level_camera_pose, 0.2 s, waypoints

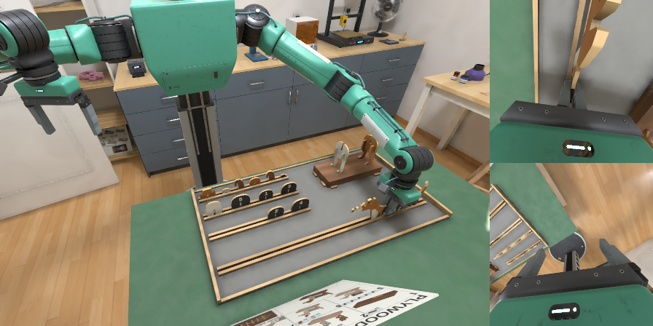R -426 296 503, 0 100 1, -100 0 7, 110. L 449 644 518, 0 100 -1, -32 1 95, 6. Base. Camera 687, -2 64 77, 100 3 0
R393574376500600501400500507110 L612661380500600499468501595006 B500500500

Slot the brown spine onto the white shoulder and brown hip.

L612659380500600499468501595000
